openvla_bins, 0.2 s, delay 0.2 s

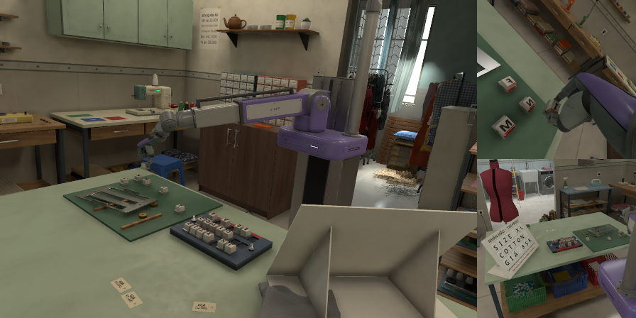R -405 20 1432, -8 96 27, -88 -20 44, 3, tips 15 30 122, 15 64 123, 7 33 77, -8 29 69, -17 31 61. Base. Camera 518, 8 -96 -27

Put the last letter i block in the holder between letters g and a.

141 123 112 129 116 125 0 128 128 128 128 128 128 128 128 128 128 128 128 128 128 128 128 128 128
